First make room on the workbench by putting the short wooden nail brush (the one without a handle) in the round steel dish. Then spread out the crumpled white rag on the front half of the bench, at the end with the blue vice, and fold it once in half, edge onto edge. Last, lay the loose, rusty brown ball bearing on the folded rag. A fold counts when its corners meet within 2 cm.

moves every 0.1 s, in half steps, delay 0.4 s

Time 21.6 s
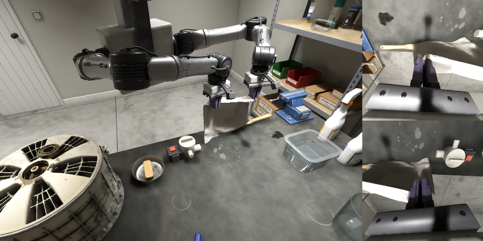C538 R529615412500600500414500450004e461553370 L575615427500600501401500486006e593561506

R518548426 L516550426e492514426
R519556428 L517556428e488516424
R517566430 L517566430e484526422
R515574434 L517572434e482536426
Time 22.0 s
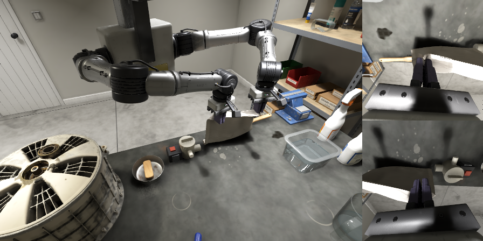C538 R533625398500600500414500450004e460560367 L579625413500600501401500486006e593562492

R515576436 L515576436e481542428
R517574436 L517574436
R517570438 L517570436
R515562442 L515560440
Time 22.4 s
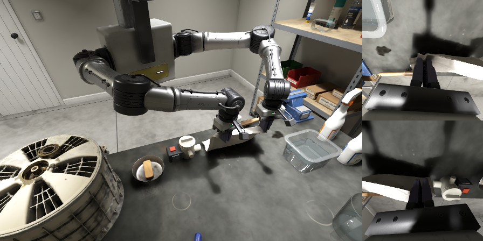C538 R536637382499600500413500450004e459569366 L582637398500600501401500486006e590567475

R515552444 L515552444
R515544450 L513544448
R513536456 L511534454
R511528464500500500538 L509528464498500500537
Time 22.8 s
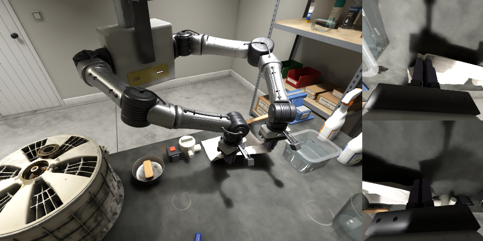C538 R540653369499600500414500450004e462581369 L585653384500600501401500486006e585576459

R508514480 L506516480
R504504494
L502500500
hold
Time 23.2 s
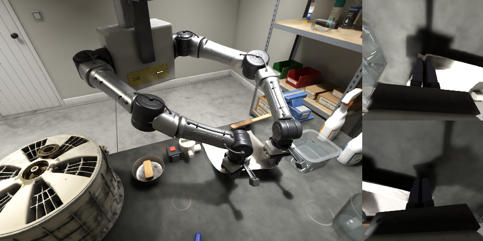C538 R542663358500600500414500450004e467591376 L588662373500600501401500486006e577585447

hold
hold
hold
hold
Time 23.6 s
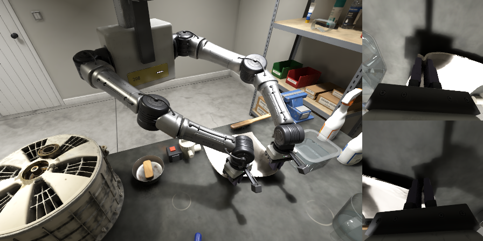C538 R543665355499600500413500450014e469594379 L589665370499600500401499486015e575588444

hold
hold
hold
R498496506500492500500 L500496504500492500500
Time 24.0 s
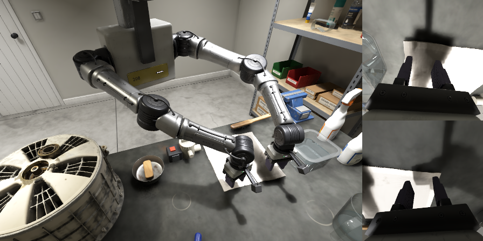C538 R543665355500600500413500450042e469594379 L589665370500600500401500486043e575588445

R494492514500486500500 L500490512500482500500e510482510
R490486520500478500500 L500486520500474500500
R491482526500474500500 L500484522500466500500
R489482526500472500500e477476470 L501484526502464500500
R489484528500470500500e484474476 L499482526502464500500
R489484526502470500500 L498482524500464500500
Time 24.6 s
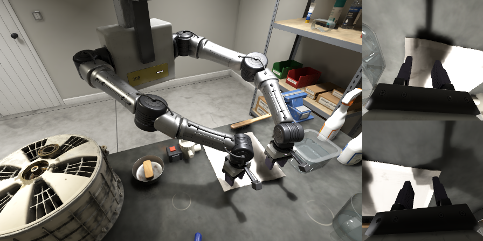C538 R542663357500600500417500444042e468592377 L588663372500600500403500477043e576586446

R489484526502470500500 L500484524500462500500
R489488526500472500500 L501490526500462500500
R489492526500472500500 L500492524500464500500
R491496526500472500500 L500494524500464500500e512488520
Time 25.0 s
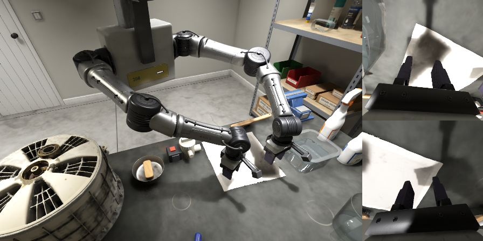C538 R540660363500600500431500427042e463587371 L588660377500600500412500452043e580582451

R491498524500472500500e494490494 L498498522500464500500e512488518
R491502524500472500500 L498502522500462502500e508490516
R490504522500472500500 L500506522500462502497e508498520
R491510524500472502500 L500510524500464500500e508498518
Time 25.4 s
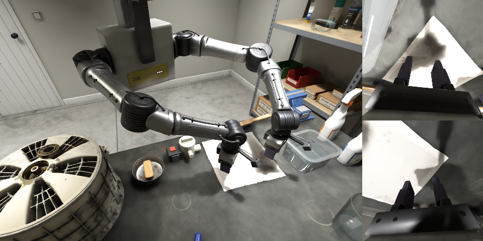C538 R537657368500600500448500415042e460584368 L589657382500600500428500430043e583580457

R489508524500472500497 L498508524500464500500e508498520
R491508526502472500500 L498506522500464500500
R490510522502474500500 L498510522500464500500
R491510524500474500500 L500510522500464500500
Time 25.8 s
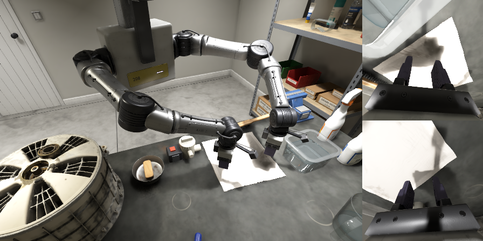C538 R535658373500600500467500406042e459583367 L589658387500600500450500413043e585578460

R489510524500472500500 L500510522500462500500
R491508524500472500500 L500508522500462500500
R490508522500472500500 L498508522500464500500
R491508524500472500500 L500508522500464500497
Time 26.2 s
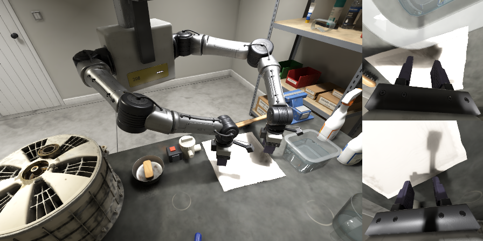C538 R533660378500600500487500401039e458584366 L588660392500600500475500403040e587578465

R490508522500474502500 L500508522500466500497e504494512
R492506518500480500500 L500506518500472500500
R496504512500486500500 L498504510500480500500
R496504506500492500500 L498504506
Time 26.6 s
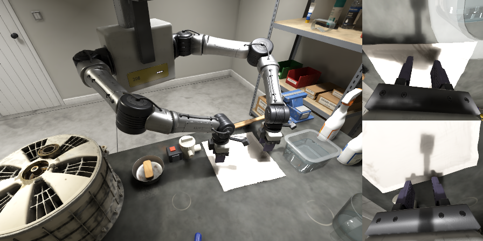C538 R531662383500600500508500400039e458584366 L588662396500600500502500400040e588578469

L500500502500496500500
L502500500
hold
hold
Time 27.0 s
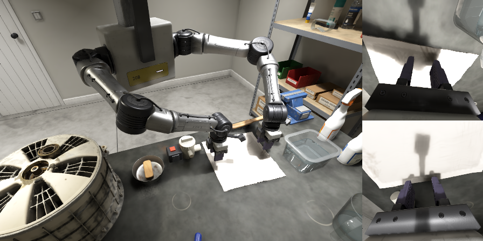C538 R530663387500600500521500402039e458584366 L588663400500600500521500402037e589577471

hold
R502524500 L498524502
R504548502 L498548502
R500558504 L498558504
R500550502500498500500 L498550502
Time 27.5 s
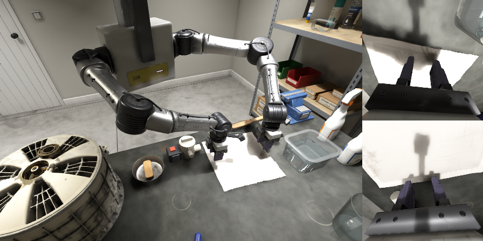C538 R530663387500600500522500402039e458584366 L588663400500600500522500402037e589577471

R500530498 L500530500
hold
R500502498500500500497
R500502500500500500496
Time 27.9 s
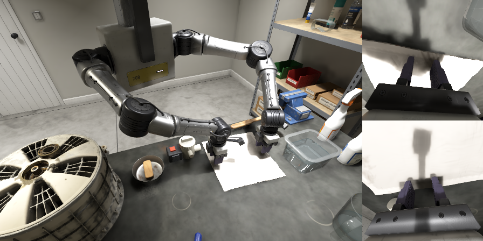C538 R530671387500600500522500402039e459590368 L588671400500600500522500402037e588582470

R500502500500500500509
hold
hold
hold
hold
